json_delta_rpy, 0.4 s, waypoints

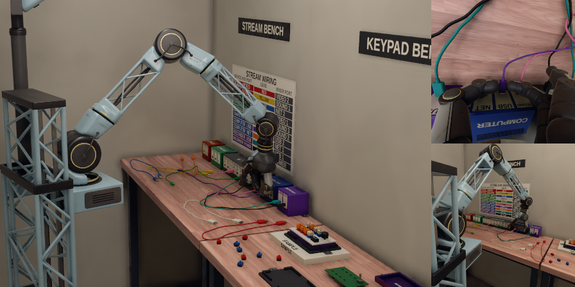R 705 -231 49, 4 18 -98, 18 96 19, 14, tips 0 -19 158, 30 96 176, 0 18 162, -30 89 178. Base. Camera -899 -2158 818, 57 79 -23, 81 -58 1

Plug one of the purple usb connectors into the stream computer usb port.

{"arm": {"position": {"x": -2.8, "y": 1.9, "z": -1.9}, "rotation": {"roll": -2.1, "pitch": -1.6, "yaw": -0.6}, "grip": 0.10, "thumb": {"thumb_x": 0.0, "thumb_y": -0.6, "thumb_z": 0.0}, "index": {"index_x": 0.0, "index_y": 2.1, "index_z": -1.3}, "middle": {"middle_x": 0.0, "middle_y": 1.6, "middle_z": 0.0}, "ring": {"ring_x": 0.0, "ring_y": 6.2, "ring_z": -2.1}}, "base": {"forward": 0.1, "left": 0.0, "turn_left": 0.0}}
